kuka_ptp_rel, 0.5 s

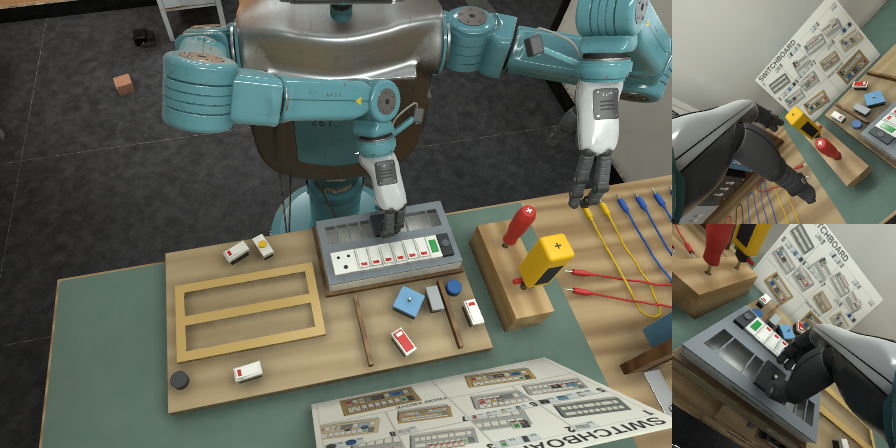R joints 134 0 -103 122 77 -79 119, 382 60 100, 0 0 -100, 99 10 0, 36, tips 15 21 125, 21 71 126, 4 72 126. L joints 104 65 -40 123 87 -112 51, 431 309 279, 0 0 -100, -100 0 0, 96, tips 15 12 123, 21 -106 124, 4 -106 125. Torso joints 209. Camera 842 -78 854, -51 5 -86, 9 100 0

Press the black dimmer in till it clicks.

R: PTP_REL {A1 -0.06, A2 0.06, A3 -0.06, A4 0.06, A5 -0.10, A6 0.01, A7 0.02}
R: GRIP(15.4)
R: SET_thumb({thumb_x 0.6, thumb_y 8.8, thumb_z -1.9})
R: SET_index({index_x -0.5, index_y -7.1, index_z -1.9})
R: SET_middle({middle_x 1.0, middle_y -4.5, middle_z -1.3})
